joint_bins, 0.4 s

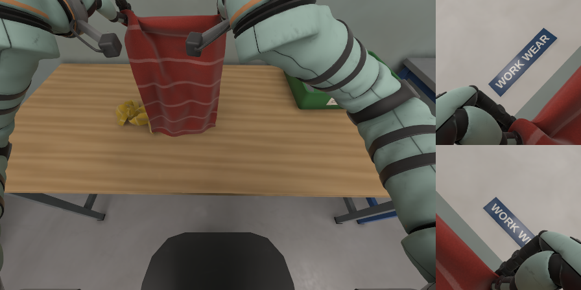R joints 85 33 -40 122 56 -124 105, 526 -9 414, 70 11 -70, 70 10 71, 0, tips 14 31 106, 18 42 105, 5 41 106. L joints 64 56 -16 133 62 -104 85, 526 176 412, 70 -10 -70, -70 9 -71, 0, tips 14 -31 105, 19 -42 105, 5 -42 105. Torso joints 224. Base. Head 0 48. Camera 147 2 535, 55 0 -84, 0 -100 0

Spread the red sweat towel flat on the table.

121 152 134 121 110 172 100 0 128 128 128 128 128 128 128 128 128 150 103 104 102 98 131 125 0 128 128 128 128 128 128 128 128 128 128 128 128 128 128 128
